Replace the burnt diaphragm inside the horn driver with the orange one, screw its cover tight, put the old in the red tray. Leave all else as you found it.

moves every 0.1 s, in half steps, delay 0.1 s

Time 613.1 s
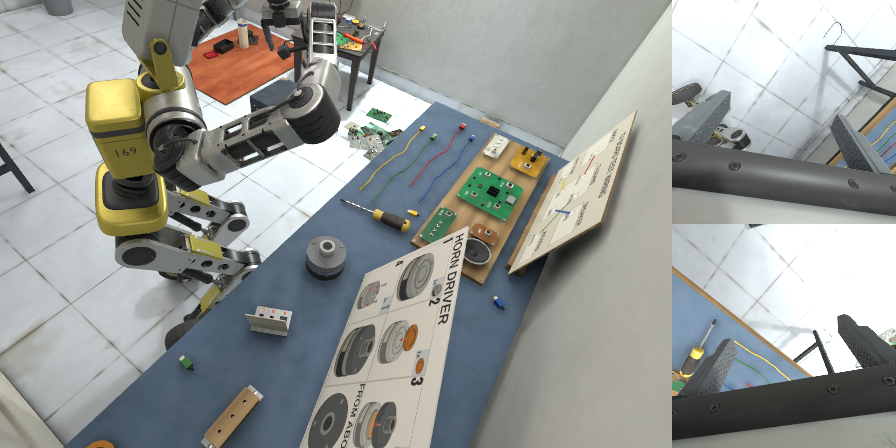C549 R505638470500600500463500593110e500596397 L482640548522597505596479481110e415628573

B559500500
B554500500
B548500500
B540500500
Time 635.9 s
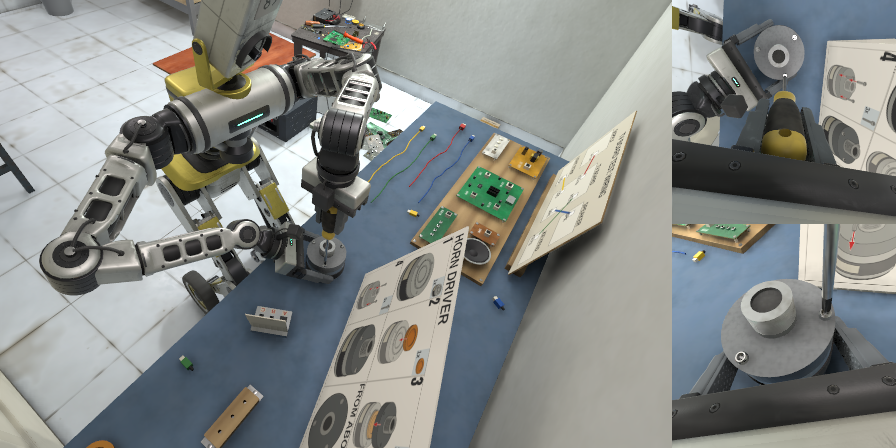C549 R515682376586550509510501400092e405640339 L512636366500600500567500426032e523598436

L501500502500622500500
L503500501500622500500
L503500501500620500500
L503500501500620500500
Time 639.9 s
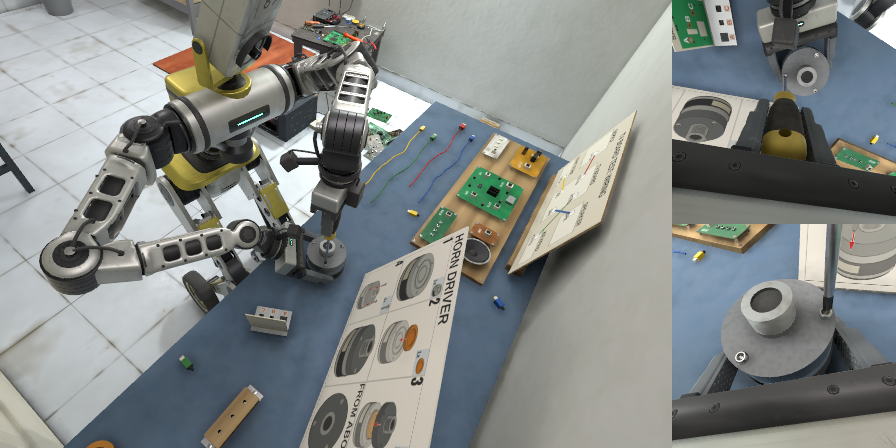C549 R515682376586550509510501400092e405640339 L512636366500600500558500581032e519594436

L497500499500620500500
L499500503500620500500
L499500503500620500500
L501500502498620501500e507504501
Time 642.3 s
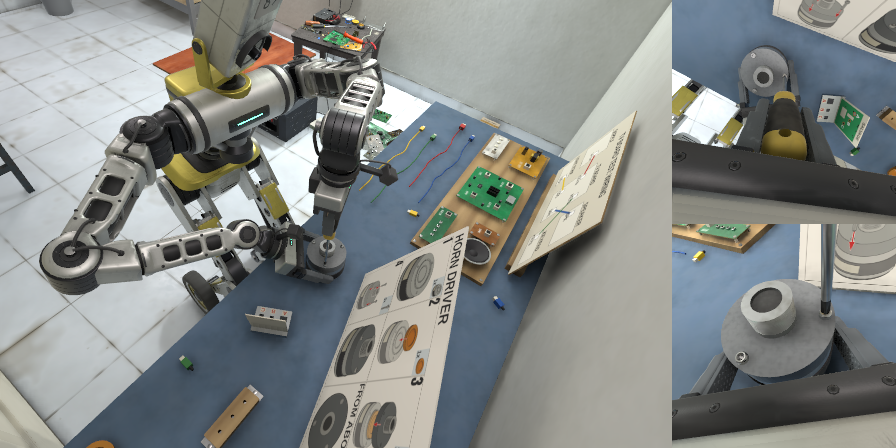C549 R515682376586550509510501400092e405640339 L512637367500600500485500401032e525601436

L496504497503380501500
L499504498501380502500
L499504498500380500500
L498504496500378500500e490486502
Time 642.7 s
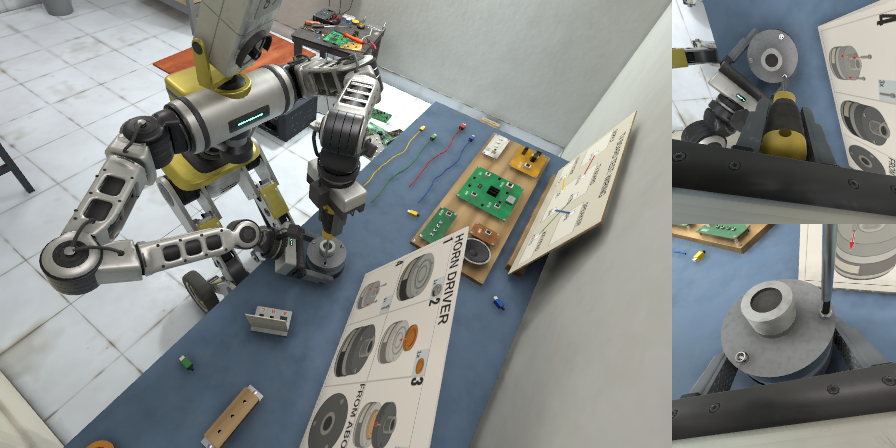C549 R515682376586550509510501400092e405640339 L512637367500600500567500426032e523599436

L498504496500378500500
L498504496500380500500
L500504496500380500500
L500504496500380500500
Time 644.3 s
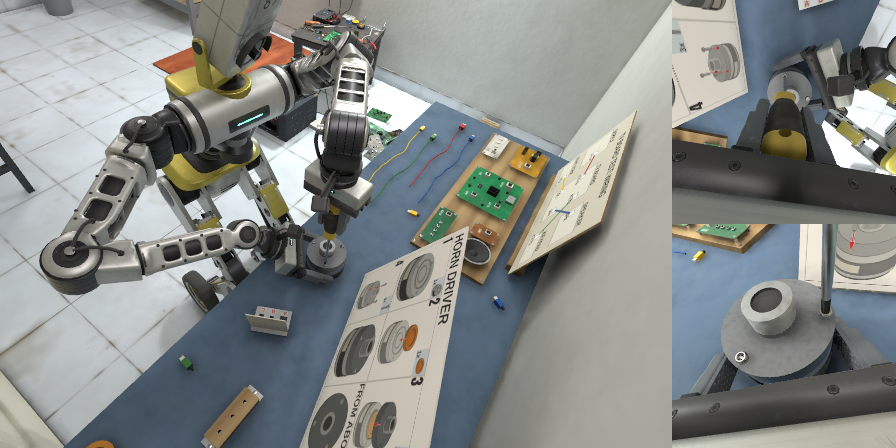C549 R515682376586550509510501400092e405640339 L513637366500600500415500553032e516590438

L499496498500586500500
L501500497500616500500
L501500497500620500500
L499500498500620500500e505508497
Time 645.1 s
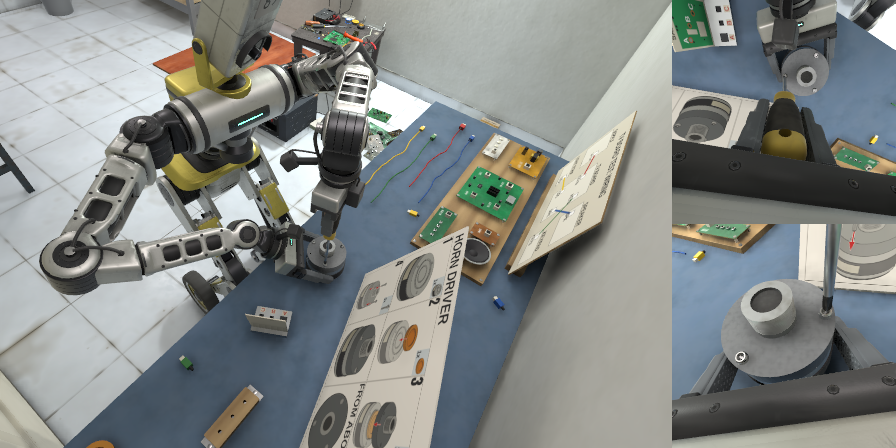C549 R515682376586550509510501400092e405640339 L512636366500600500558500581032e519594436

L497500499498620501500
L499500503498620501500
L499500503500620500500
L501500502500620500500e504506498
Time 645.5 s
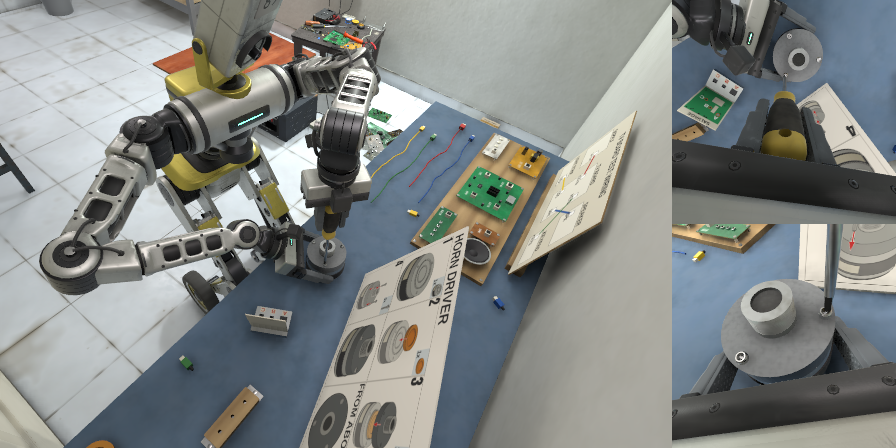C549 R515682376586550509510501400092e405640339 L512636366500600500600500506032e521597436

L500500500500620500500
L501500502500620500500
L501500502500622500500
L501500502500622500500
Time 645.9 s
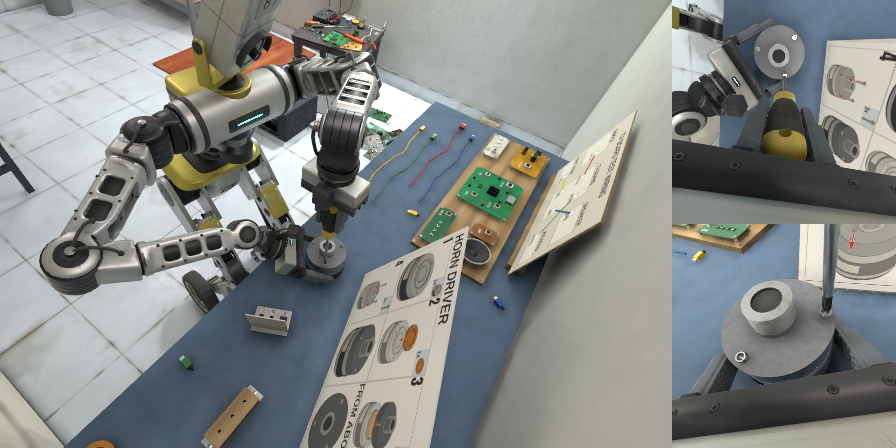C549 R515682376586550509510501400092e405640339 L512636366500600500567500425032e522598436

L501500502500620500500
L501500502501620502500
L503500501501620502500
L503500501500620500500
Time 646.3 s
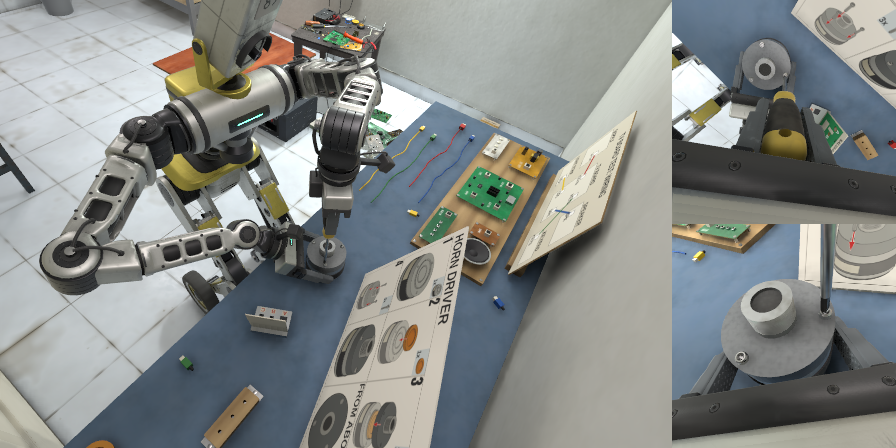C549 R515682376586550509510501400092e405640339 L512636367500600501483500401032e524601435

L503502501500614500500
L502506499500586500500e504502503
L502508499500546500500
L500506500500476500500
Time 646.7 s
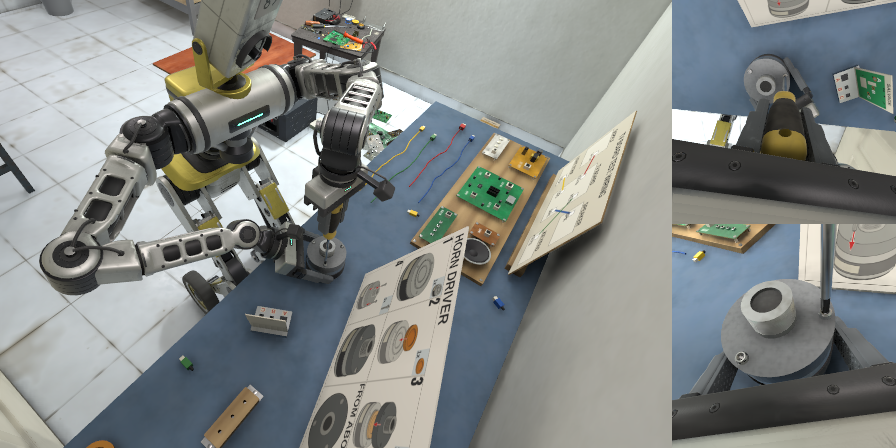C549 R515682376586550509510501400092e405640339 L512637367500600500430500428032e525602435

L498504501501412502500
L498504501501384502500
L497504499502380499500
L497504499503378501500
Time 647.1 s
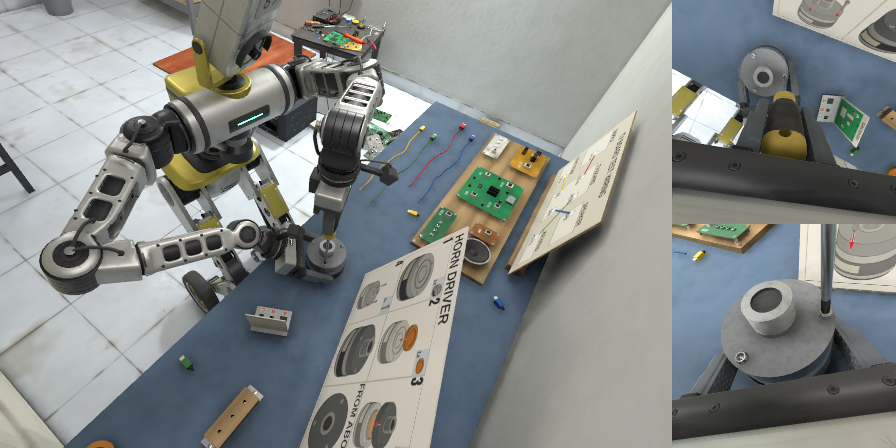C549 R515682376586550509510501400092e405640339 L512637367500600500495500400032e524600436

L497504499501378502500
L499504498500378500500
L498504496503378501500
L498504496501378502500e489488501
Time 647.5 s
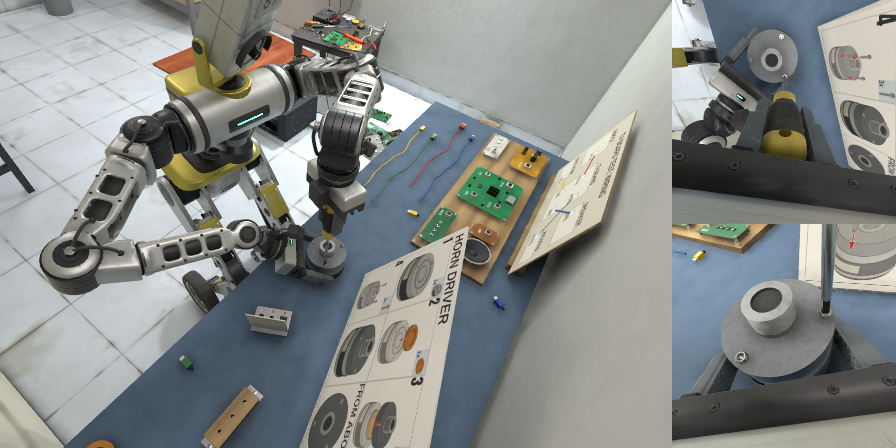C549 R515682376586550509510501400092e405640339 L512637366500600500575500434032e523599436

L498504496500380500500
L498504496500380500500
L500504496500378500500
L501504497500378500500
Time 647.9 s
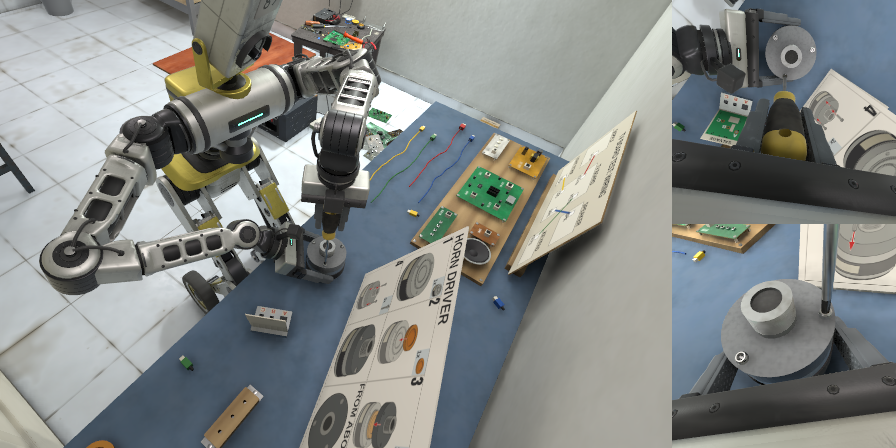C549 R515682376586550509510501400092e405640339 L512637366500600500598500518032e521596436

L501504497500378500500
L501504497500380500500
L503504496500380500500
L503504496500378500500e488486503
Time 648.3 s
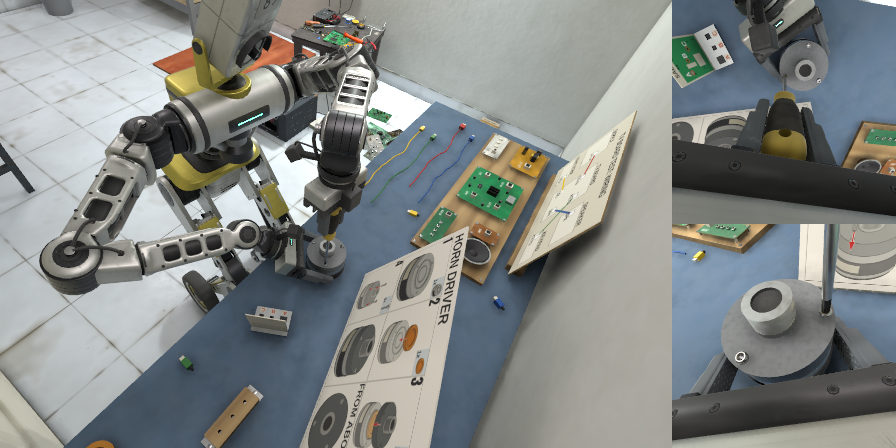C549 R515682376586550509510501400092e405640339 L512637366500600500548500588032e519595436

L502504499500378500500
L502504499500380500500
L502504499502380499500
L502504499502378499500
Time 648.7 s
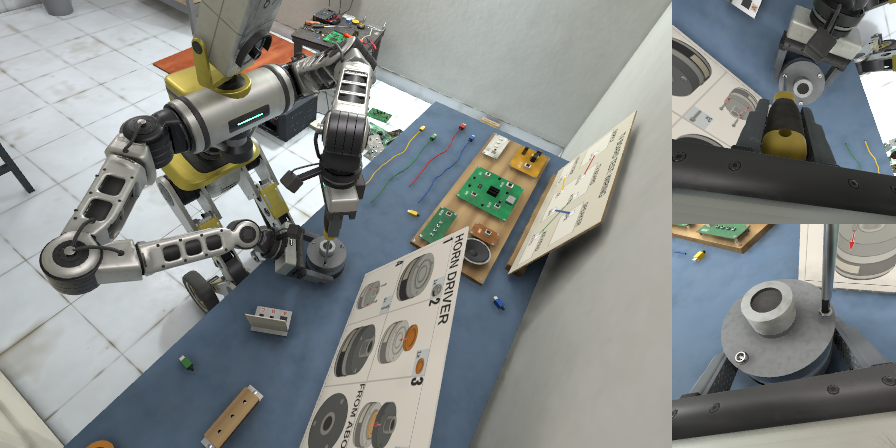C549 R515682376586550509510501400092e405640339 L513637366500600500461499592032e517592437

L501504502502386499500
L501504502500428500500
hold
hold
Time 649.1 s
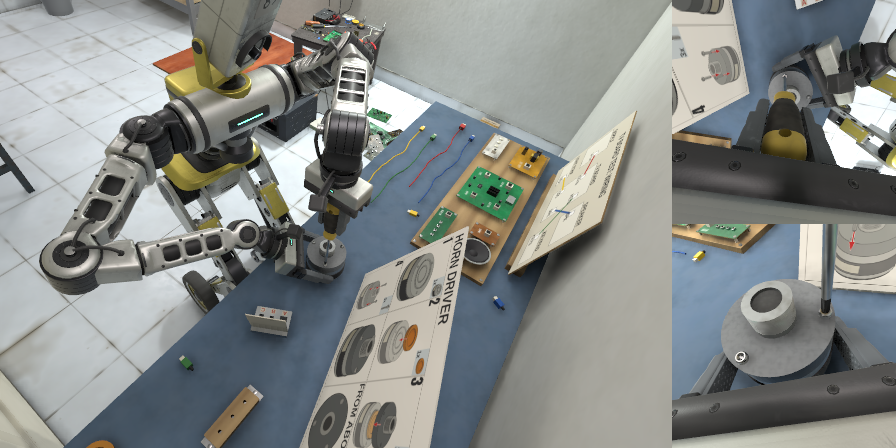C549 R515682376586550509510501400092e405640339 L513637366500600500419500559032e516590438

hold
L502498499500484500500
L500494500502478499500
L499494498500528500500
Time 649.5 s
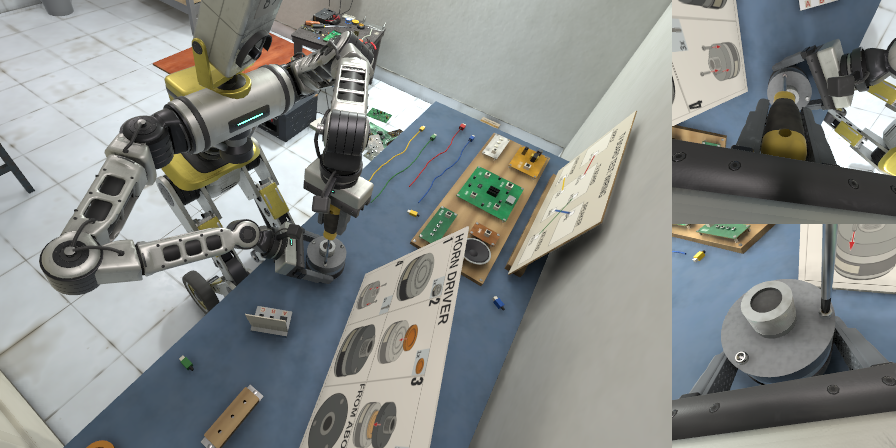C549 R515682376586550509510501400092e405640339 L513636366500600500415500553032e516590438

L499498498500588500500
L501500497500616500500
L501500497498620501500e505508497
L499500498498620501500
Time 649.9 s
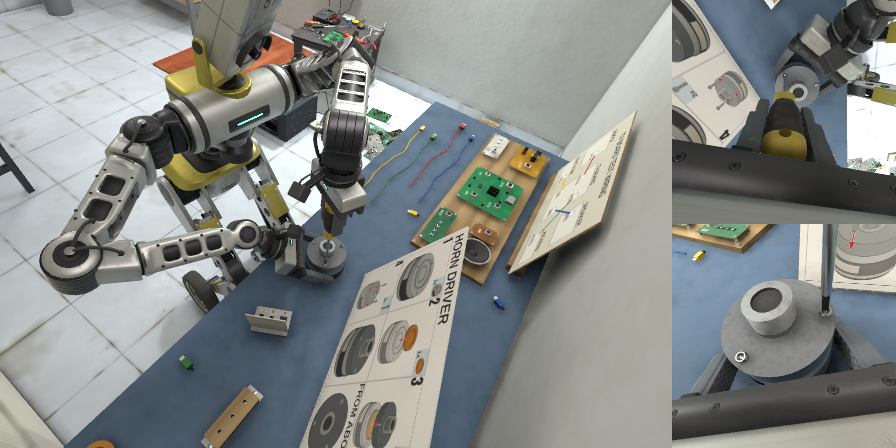C549 R515682376586550509510501400092e405640339 L512636366500600500473499596032e517592437

L497498499498620501500
L499500498500620500500
L500500500500620500500
L498500501500620500500
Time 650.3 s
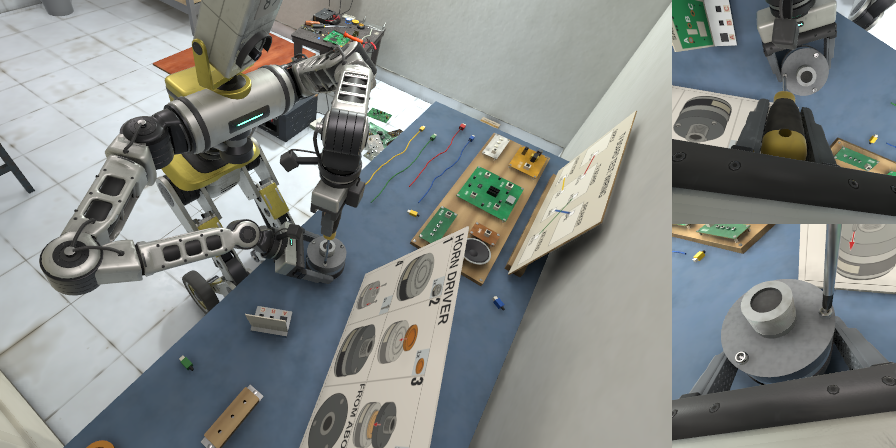C549 R515682376586550509510501400092e405640339 L512636366500600501558500581032e518595436

L498500501498620501500
L498500501498620501500
L498500501500620500500
L498500501500620500500
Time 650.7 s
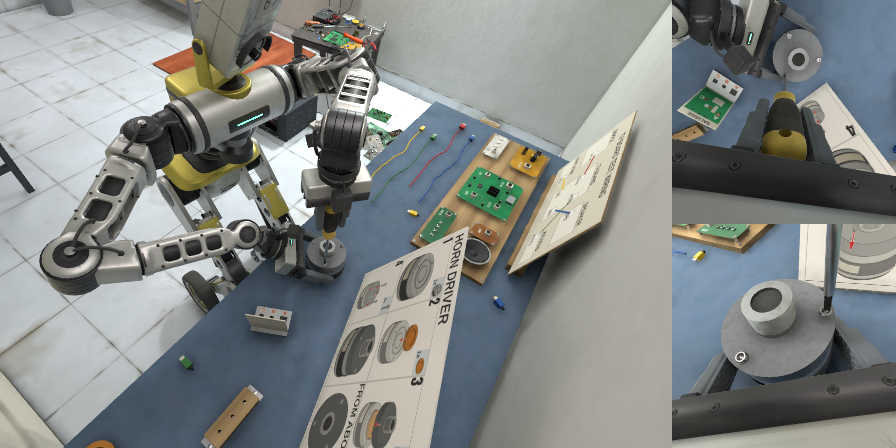C549 R515682376586550509510501400092e405640339 L512636366500600500600500506032e521597436

L499500503500620500500
L502500504498620501500e510500502
L501500502498620501500
L501500502500620500500
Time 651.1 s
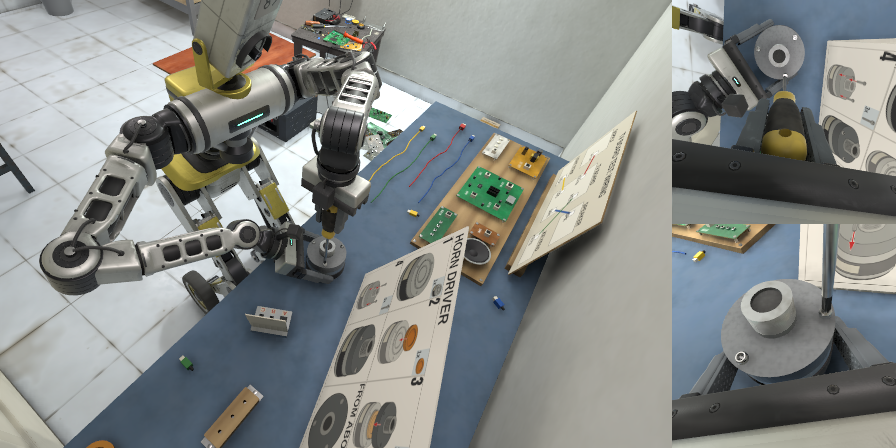C549 R515682376586550509510501400092e405640339 L512636367500600500567500426032e523598436

L503502501500622500500
L503500501500622500500
L503500501500620500500
L502500499500620500500
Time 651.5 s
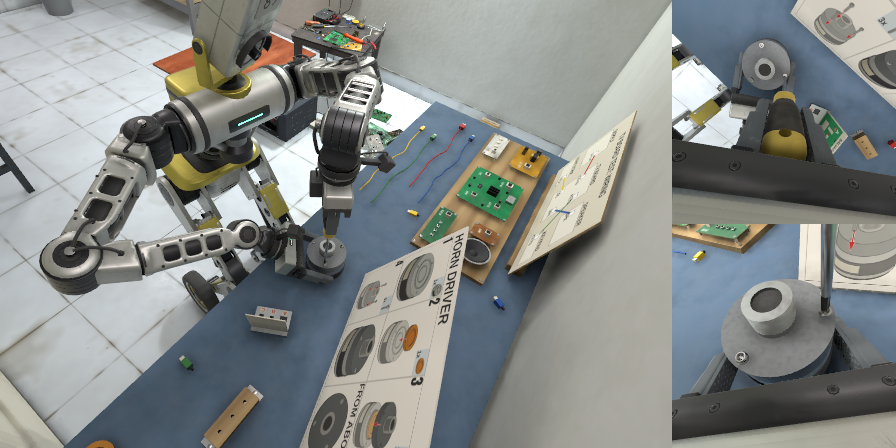C549 R515682376586550509510501400092e405640339 L512636367500600500494500400032e524600436

L503500501500614500500
L503506501500586500500
L502508499500544500500
L499506498500476500500
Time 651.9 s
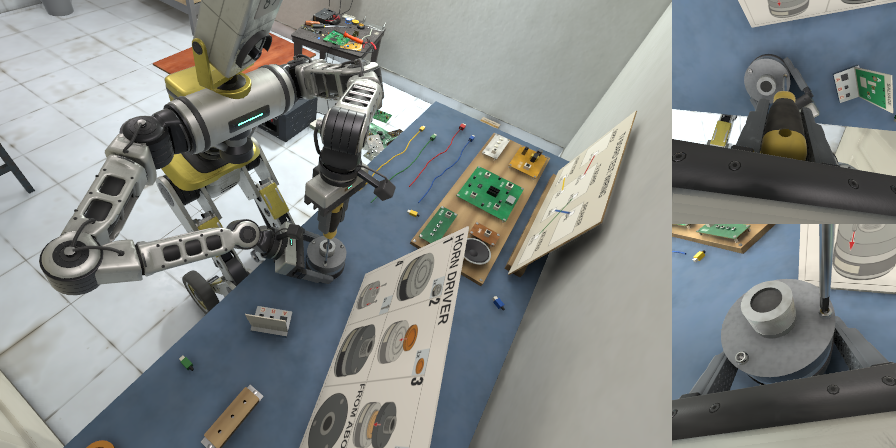C549 R515682376586550509510501400092e405640339 L512636367500600500430500428032e525602435

L498506501502414499500
L497504499502384499500e494490505
L497504499501378502500
L497504499501378502500
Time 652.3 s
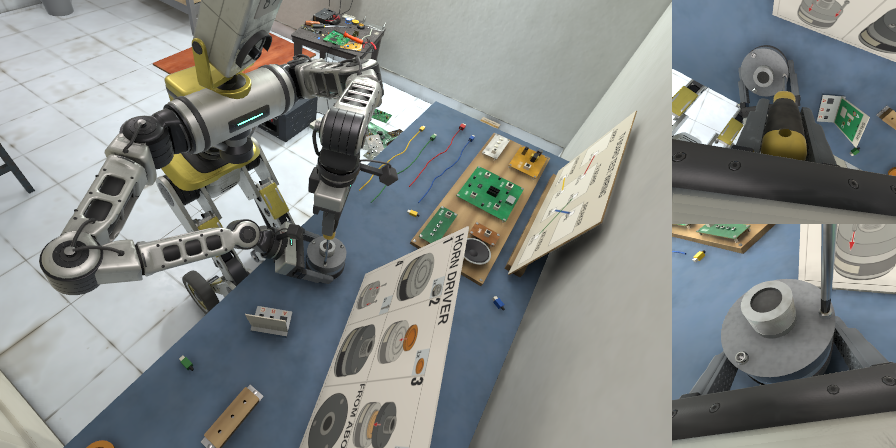C549 R515682376586550509510501400092e405640339 L512637367500600500496500400032e524600435

L497504499500380500500
L496504497502380499500
L498504496501380502500
L499504498501380502500e490488502
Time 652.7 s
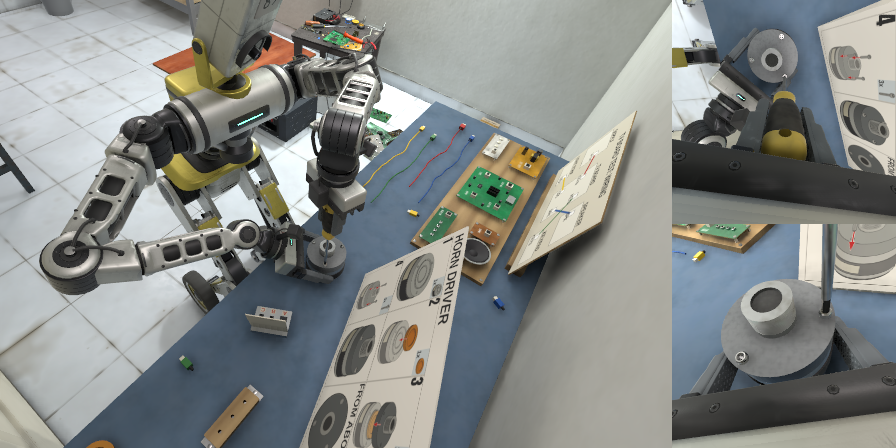C549 R515682376586550509510501400092e405640339 L512637366500600500575500434032e523599436

L499504498500378500500
L498504496502378499500
L500504496500380500500
L501504497500380500500
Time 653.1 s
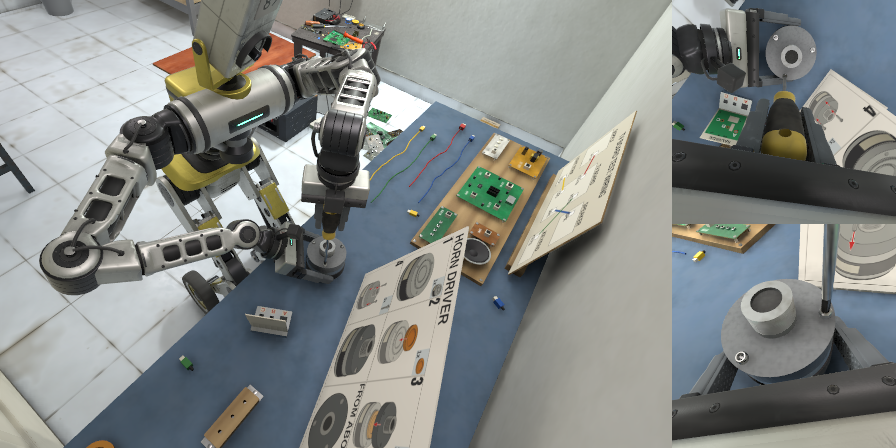C549 R515682376586550509510501400092e405640339 L512637366500600500598500518032e520596436

L501504497500380500500
L501504497500380500500
L501504497500378500500
L504504498500378500500
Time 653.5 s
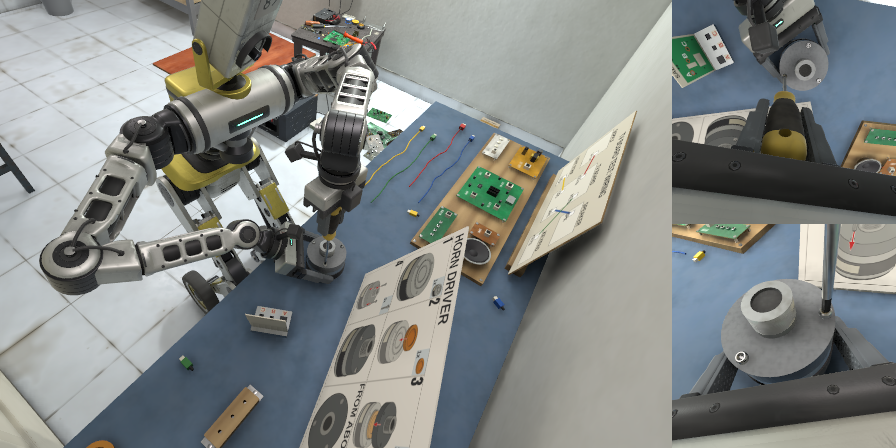C549 R515682376586550509510501400092e405640339 L512637366500600500547500588032e519594436

L502504499500380500500e488484503
L502504499500380500500
L502504499502380499500
L502504499502380499500
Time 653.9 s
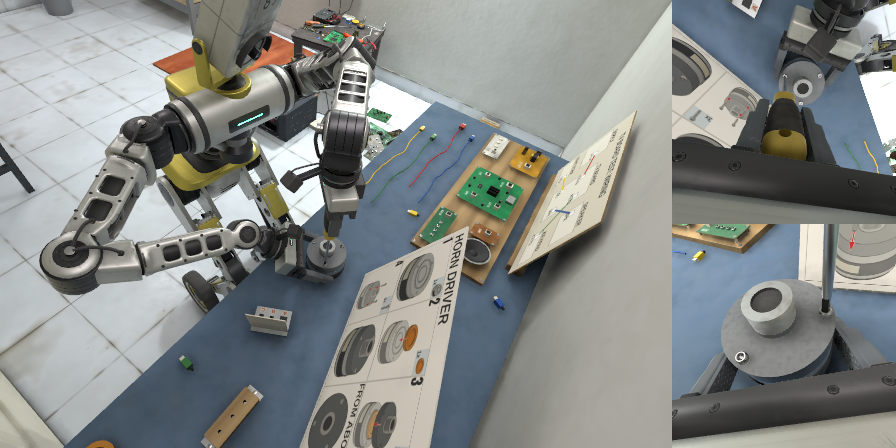C549 R515682376586550509510501400092e405640339 L513637366500600500471500596032e517592437

L501502502502384499500
L501498502500414500500
L500494500500456500500
L500494500500524500500
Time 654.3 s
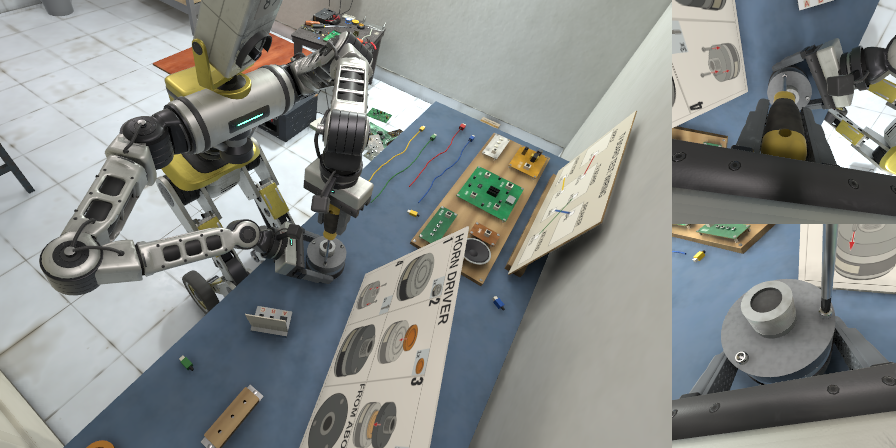C549 R515682376586550509510501400092e405640339 L513636366500600500415500552032e515590438

L499498498500586500500
L501500497500616500500
L501498497500620500500
L499500498498620501500
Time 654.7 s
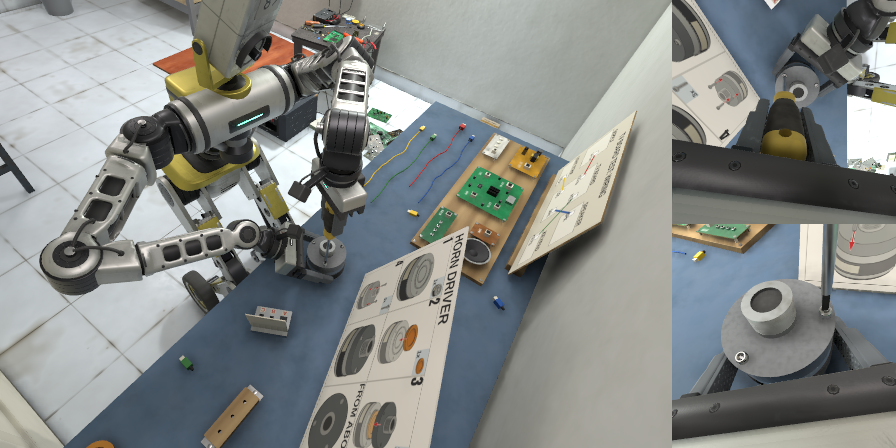C549 R515682376586550509510501400092e405640339 L513636366500600501462499593032e516592437

L497500499498620501500
L497500499500620500500e504504498
L497500499500620500500
L497500499498620501500
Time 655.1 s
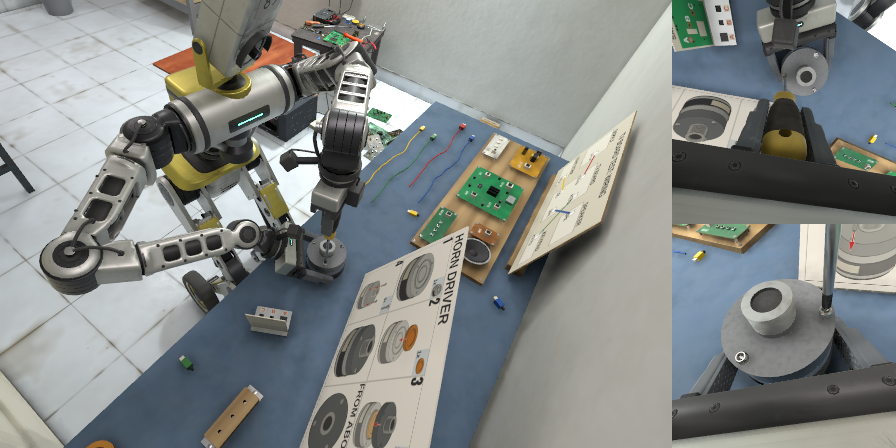C549 R515682376586550509510501400092e405640339 L512636366500600501558499582032e518594436

L500500500498620501500
L499500503500620500500
L499500503500620500500
L500500500498622501500
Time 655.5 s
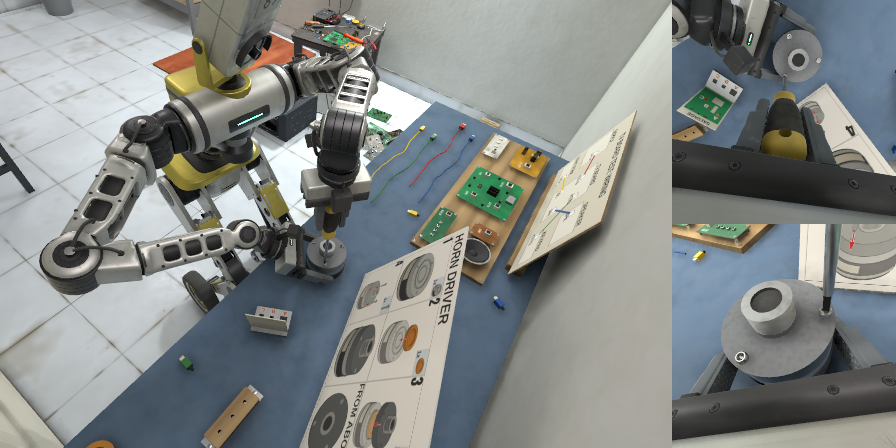C549 R515682376586550509510501400092e405640339 L512636366500600500600500506032e521596436

L501500502498622501500
L501500502500620500500
L501500502500620500500
L501500502500620500500
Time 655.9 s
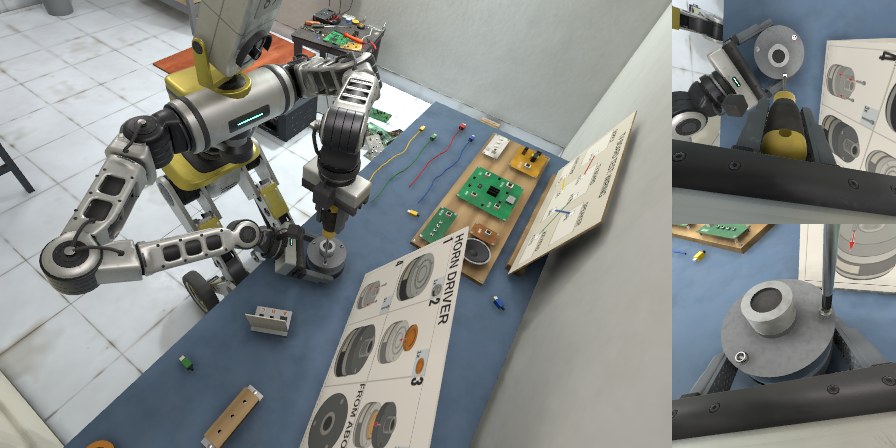C549 R515682376586550509510501400092e405640339 L512636366500600500567500425032e523598435

L501500502500620500500e503504501
L501500502500620500500
L503500501500620500500
L503500501500620500500
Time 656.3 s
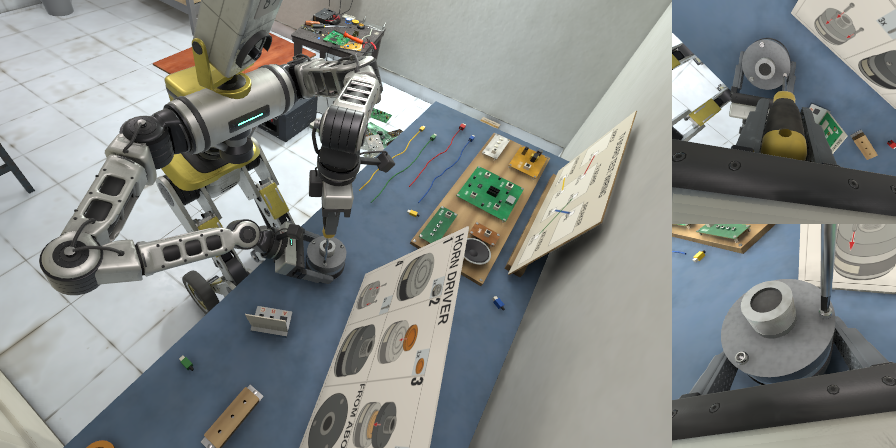C549 R515682376586550509510501400092e405640339 L512636367500600500495500400032e523599435

L502500499500612500500
L502500499500572500500
hold
L500500500500504500500
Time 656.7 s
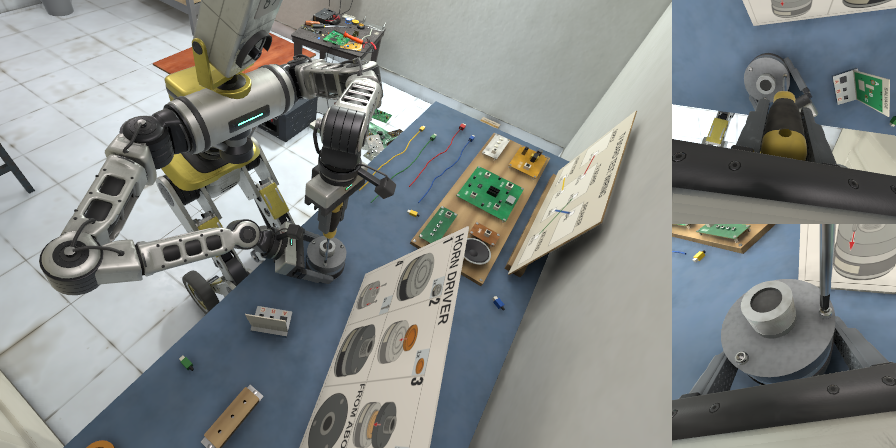C549 R515682376586550509510501400092e405640339 L512636367500600500435500424032e524601435

L500500500
L500500500500502500500
L502504499500516500500
L502508499500520500500
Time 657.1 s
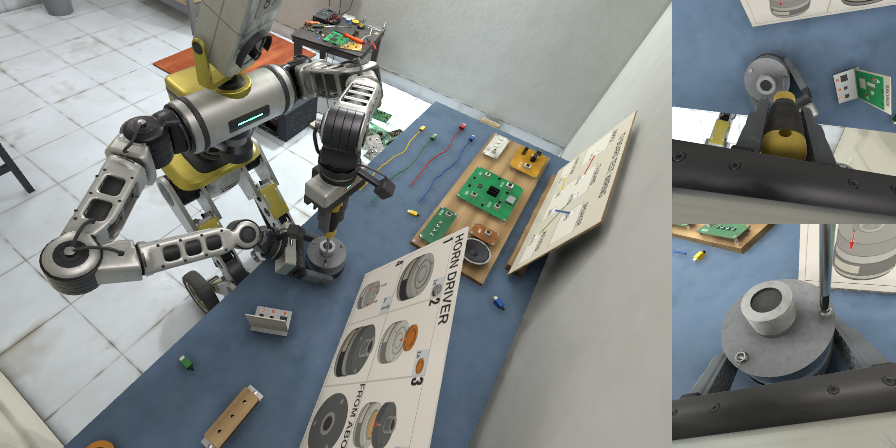C549 R515682376586550509510501400092e405640339 L512636367500600500431501427032e524601435

L500506500501470502500
L498504501500412500500
L498504501500386500500
L497504499500380500500e493488503
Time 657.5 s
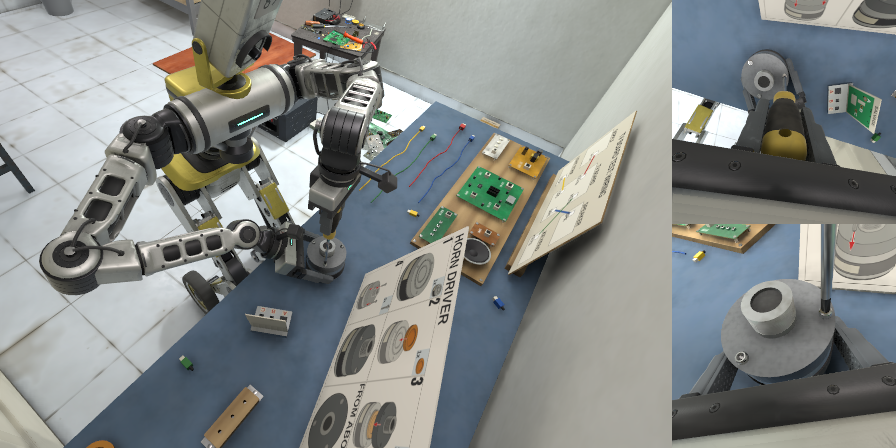C549 R515682376586550509510501400092e405640339 L512637367500600500463500407032e525601435

L499504498503380501500
L496504497503380501500
L497504499500380500500
L497504499500380500500
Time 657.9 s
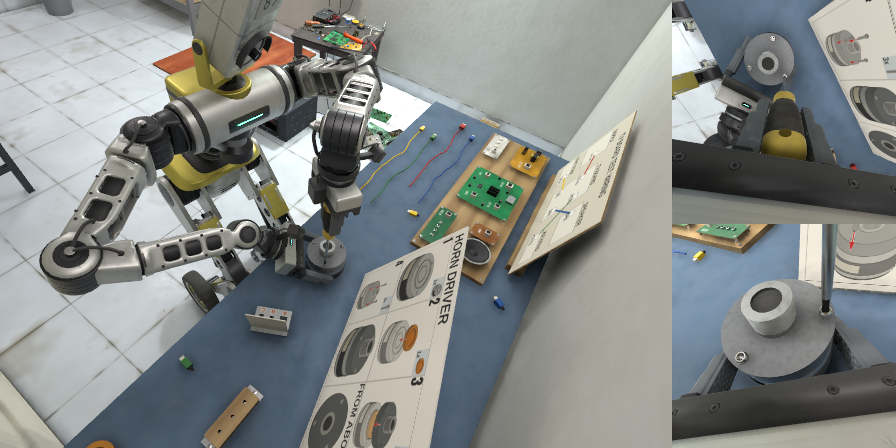C549 R515682376586550509510501400092e405640339 L512637367501600500559500419032e523599436

L498504496501380502500
L500504496501380502500
L500504496500378500500
L500504496500378500500e490486502
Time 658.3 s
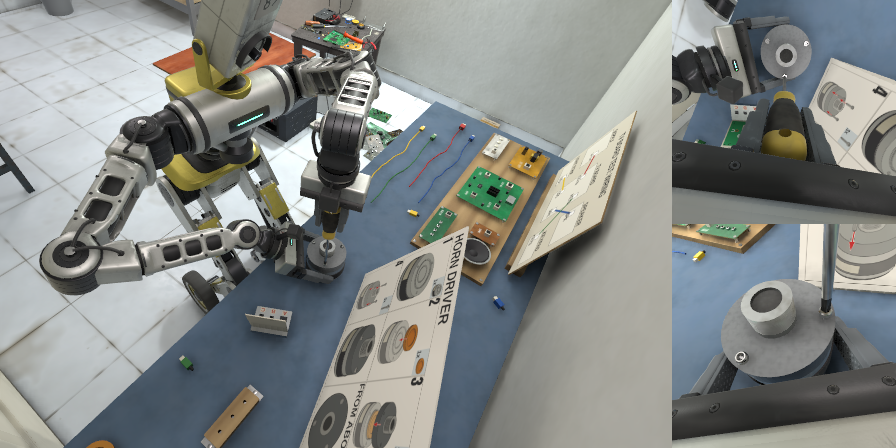C549 R515682376586550509510501400092e405640339 L512637366500600500600500496032e521597436

L501504497500380500500
L501504497500380500500
L501504497500380500500
L501504497500380500500
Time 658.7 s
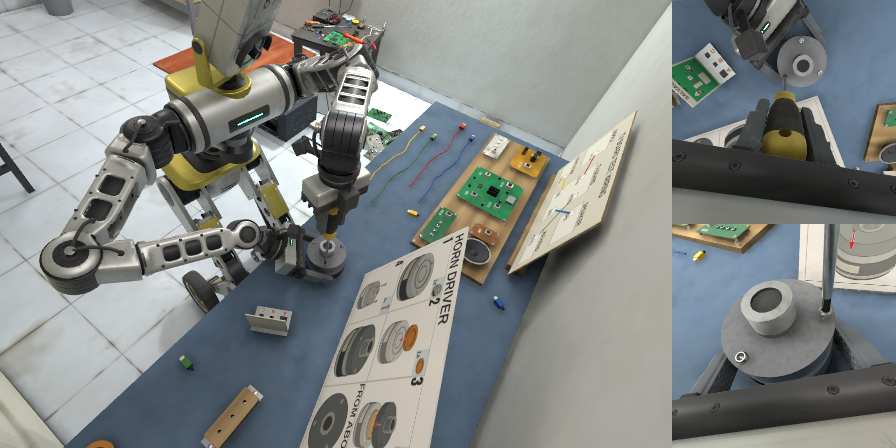C549 R515682376586550509510501400092e405640339 L512636366500600500566500575032e519594436

L502504499500380500500
L502504499500380500500
L502504499500380500500
L502504499502380499500e484486503
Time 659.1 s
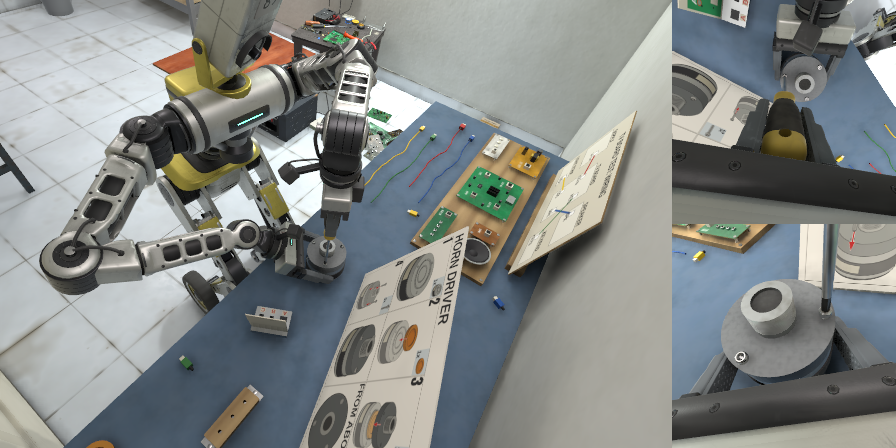C549 R515682376586550509510501400092e405640339 L512636366500600500482500598032e518592437

L502504499502380499500
L500502500502384499500
L501498502500414500500
L500494500500456500500
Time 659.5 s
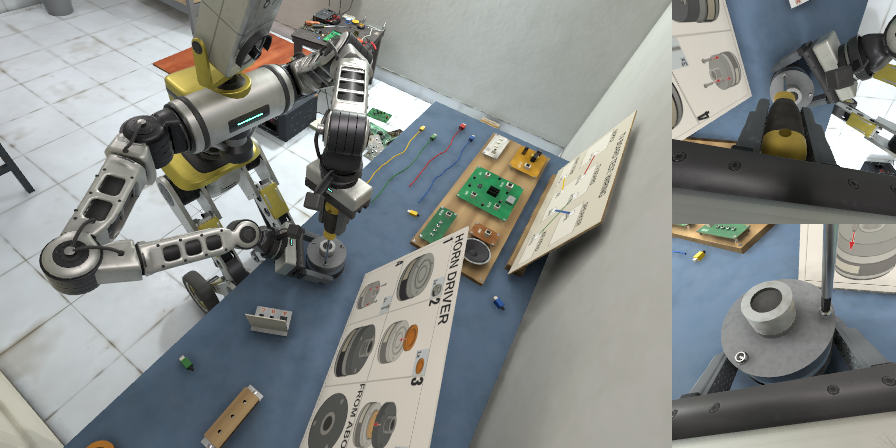C549 R515682376586550509510501400092e405640339 L513636366500600500417500556032e515590438

L502494499500524500500
L499498498500586500500
L499500498500616500500
L499498498500620500500
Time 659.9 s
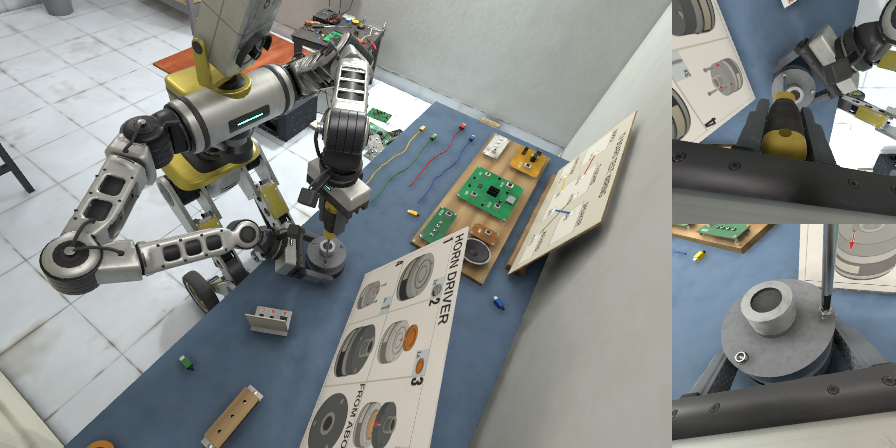C549 R515682376586550509510501400092e405640339 L512636366500600500443500582032e516591437

L499500498498620501500
L499500498498620501500
L499500498500620500500
L497500499500620500500
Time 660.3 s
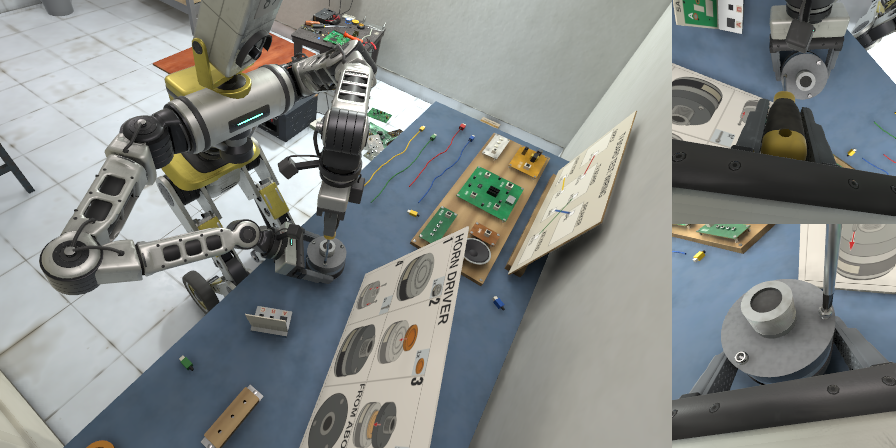C549 R515682376586550509510501400092e405640339 L512636366500600500538500592032e518594436

L498500501498620501500e504504500
L499500503498620501500
L498500501500620500500
L498500501500620500500
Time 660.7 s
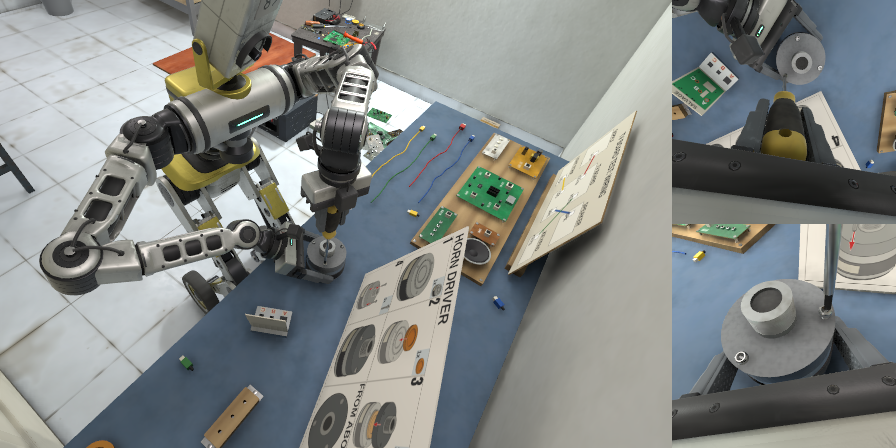C549 R515682376586550509510501400092e405640339 L512636366500600500596500528032e520596436

L498500501498620501500
L501500502498620501500
L501500502500620500500
L501500502500622500500
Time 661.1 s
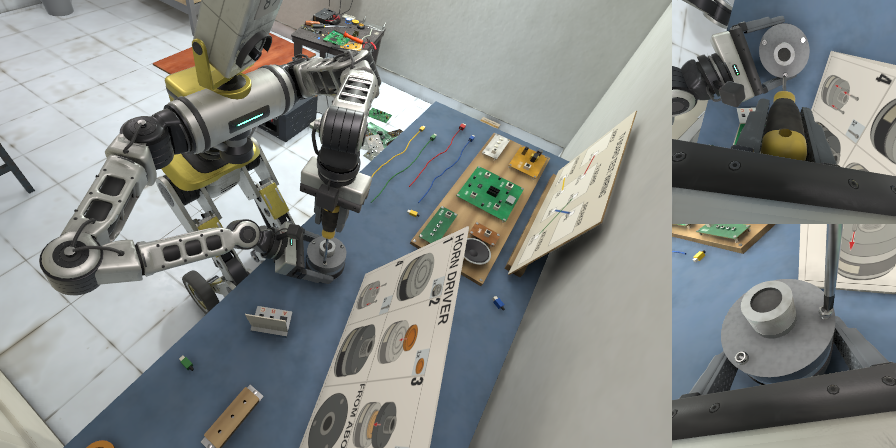C549 R515682376586550509510501400092e405640339 L512636366500600500582500442032e522598436

L501500502500622500500
L504500503500620500500
L503500501500620500500
L503500501500620500500e504502500
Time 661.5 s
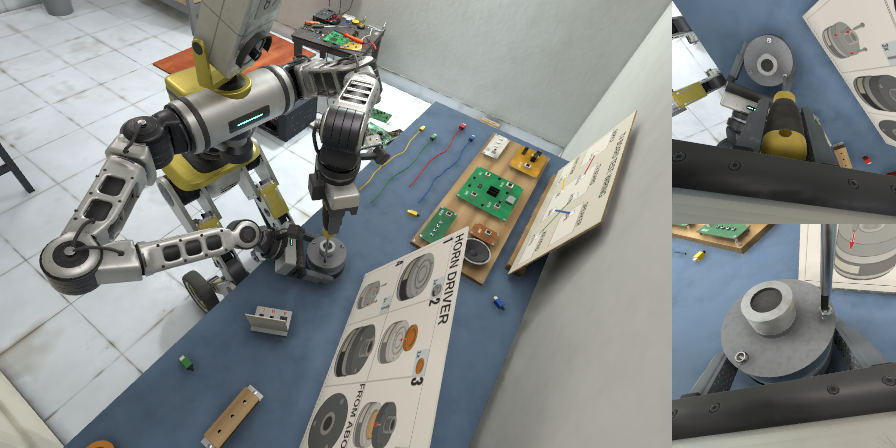C549 R515682376586550509510501400092e405640339 L512636367500600500517500401032e523599435

L502500499500620500500
L502500499500614500500
L502506499500586500500
L500510500500546500500
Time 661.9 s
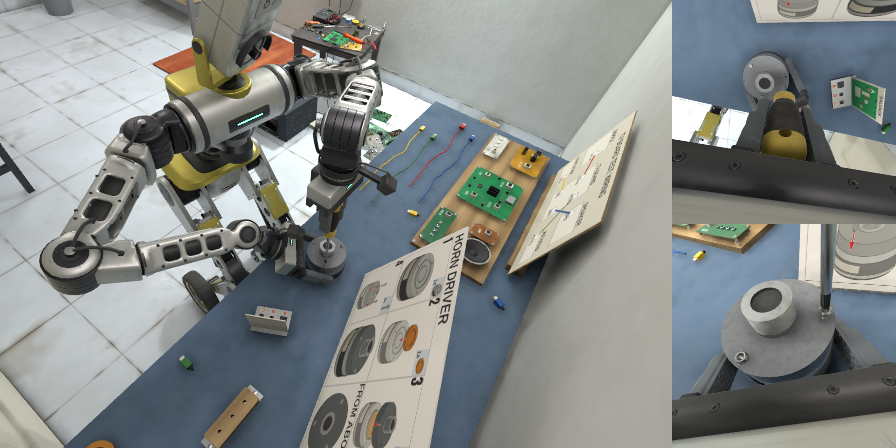C549 R515682376586550509510501400092e405640339 L512636367500600500433500426032e524601435

L500506500500476500500
L498504501501414502500
L498504501501384502500
L497504499503378501500
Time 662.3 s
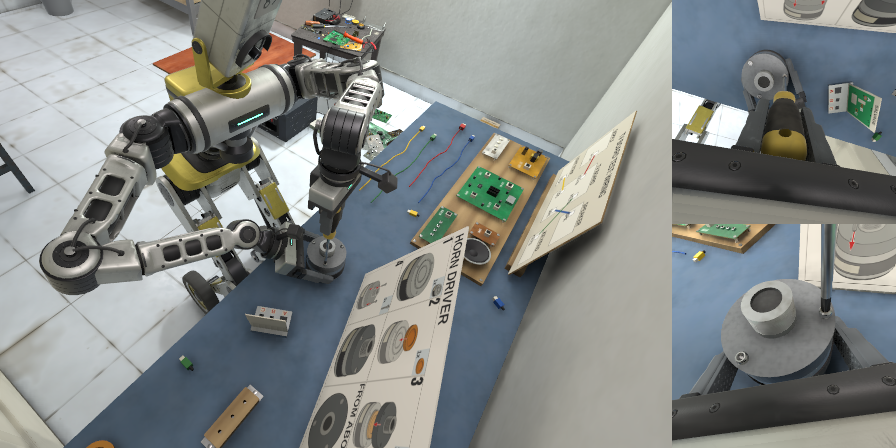C549 R515682376586550509510501400092e405640339 L512636367500600500472500404032e525601435

L497504499503376501500
L497504499502376499500e491488504
L497504499500378500500
L498504496500378500500
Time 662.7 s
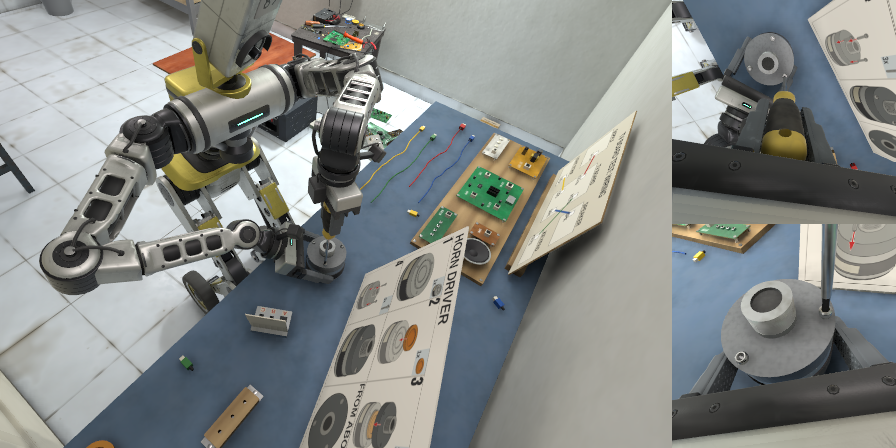C549 R515682376586550509510501400092e405640339 L512636367500600500558500419032e523598436

L498504496501378502500
L498504496501378502500
L498504496500378500500
L498504496500378500500
